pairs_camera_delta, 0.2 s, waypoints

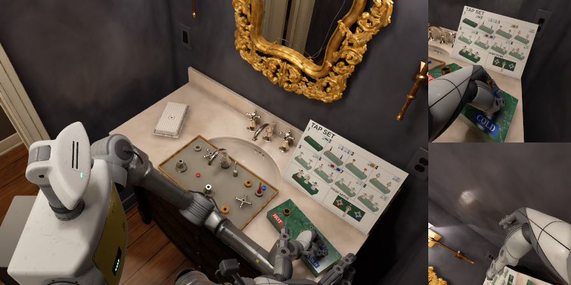R 186 190 637, 50 -54 67, 86 39 -33, 104, tips 9 -10 133, 25 112 135, 7 113 135, -11 113 131. L 404 397 1273, 71 58 39, -23 72 -65, 0, tips 18 -45 133, 19 -56 134, 7 -47 70, -11 -44 64. Base. Camera 1288, -1 -67 -74

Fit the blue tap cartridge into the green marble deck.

R: position x=+0 y=+0 z=+0 rotation rx=+0.0 ry=+0.0 rz=+0.0 | L: position x=-1 y=-1 z=+0 rotation rx=+0.3 ry=+0.4 rz=+0.0 grip=+15 thumb thumb_x=-3 thumb_y=+17 thumb_z=+1 index index_x=-3 index_y=-16 index_z=+2 middle middle_x=+0 middle_y=+0 middle_z=+8 ring ring_x=+0 ring_y=+2 ring_z=+7 | base forward=+0 left=+0 turn_left=+0.0
